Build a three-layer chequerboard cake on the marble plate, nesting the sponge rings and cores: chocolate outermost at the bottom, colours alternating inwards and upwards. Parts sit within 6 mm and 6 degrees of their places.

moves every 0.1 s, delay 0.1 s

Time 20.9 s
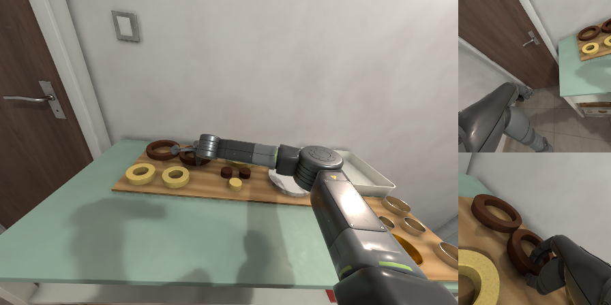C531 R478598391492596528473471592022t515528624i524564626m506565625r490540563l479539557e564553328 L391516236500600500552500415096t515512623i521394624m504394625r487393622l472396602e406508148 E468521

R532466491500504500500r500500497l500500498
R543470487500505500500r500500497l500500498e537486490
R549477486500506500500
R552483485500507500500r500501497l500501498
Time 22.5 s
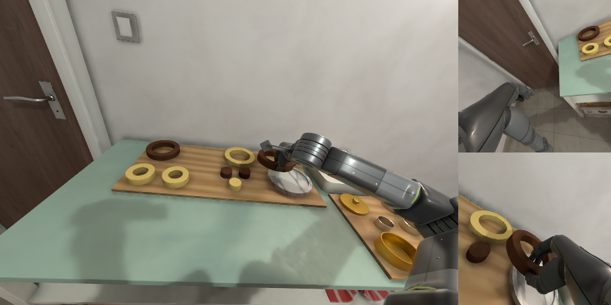C531 R560580368505596529516470594020t515529624i524563625m506564625r490542556l478542551e620556294 L391516237500600500552500415096t515512623i521394624m504394625r487393622l472396602e406508149 E468521

R541513487500505500500e519517464
R526518492e512511475
R511518497500501499500e506505487
R503512499
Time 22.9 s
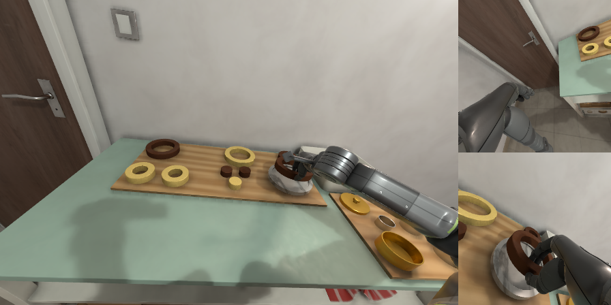C531 R575586363506596529522471593020t515529624i524563625m506564625r490542556l478542551e628561279 L391515236500600500552500415096t515512623i521394624m504394625r487393622l472396602e406508149 E468521

hold
hold
hold
hold
hold
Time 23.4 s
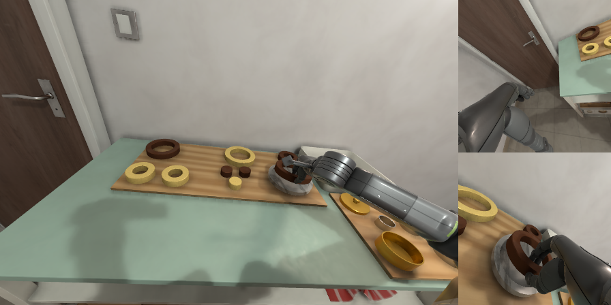C531 R576588363507596528522471593019t515529624i524563625m506564625r490542556l478542551e629561278 L391515236500600500552500415096t515512623i521394624m504394625r487393622l472396602e406508149 E468521

R499499500
R498499500
hold
hold
hold
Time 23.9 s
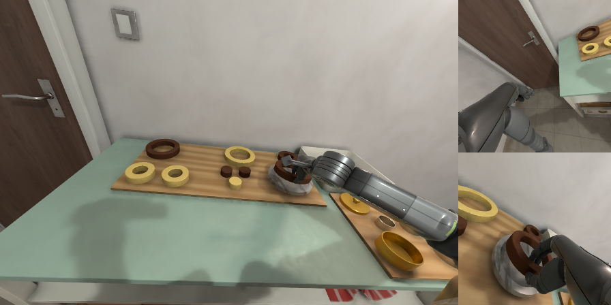C531 R575588363507596528522471593019t515529624i524563625m506564625r490542556l478542551e629561278 L391515236500600500552500415096t515512623i521394624m504394625r487393622l472396602e406508149 E468521

R500503499
R500507499t500507498i500495499m499496498r500501500
R500510499
R500511500
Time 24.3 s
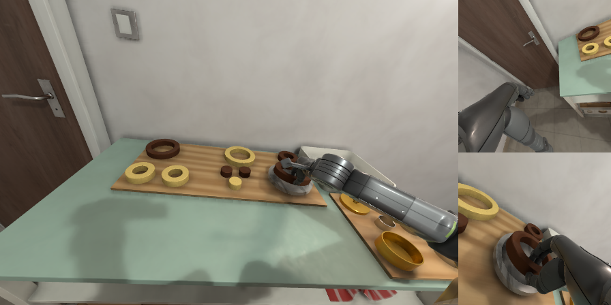C531 R575591363507596528522471593019t515530624i524563625m506564625r490543556l478542551e629561278 L391515236500600500552500415096t515512623i521394624m504394625r487393622l472396602e406508149 E468521

R500511500
R500508499
R499503499
hold
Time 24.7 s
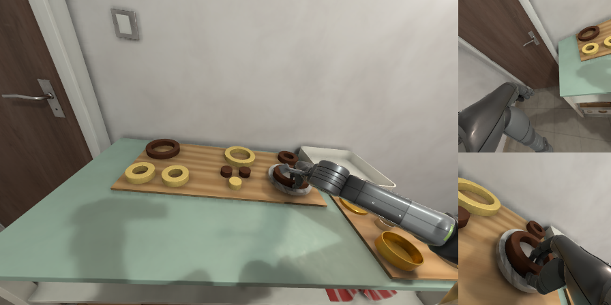C531 R576595363507596529522471593019t515529624i524562625m506563625r490543556l478542551e629561277 L391515236500600500552500415096t515512623i521394624m504394625r487393622l472396602e406508149 E468521

hold
Rt501504499i500498499m500498499
Rt499500500i500499500m500499500
Rt500499500i500501500m500501500
Rt500498500i500502500m500502500
R500498500t500498500i500503500m500503500
R500496500t500497500i500503500m500503500
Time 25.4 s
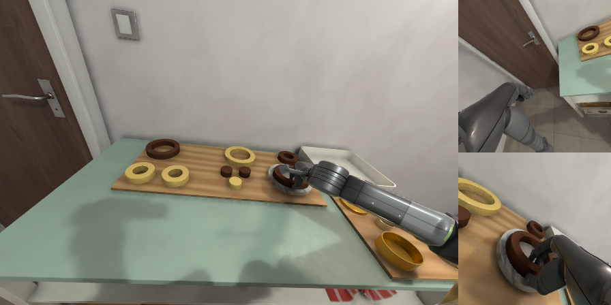C531 R575595363507596529522471593023t514527624i524564625m506565625r490543556l478542551e629561277 L391515236500600500552500415096t515512623i521394624m504394625r487393622l472396602e406508149 E468521

R500488500t500492500i500510500m500508500r500498503l500499503
R497479500t501487500i500515500m500514500r500497504
R482475501499498501500t501483500i499518500m500518500r500498506l501498506
R465477501498496501500t501481500i499518500m500519500l501499503
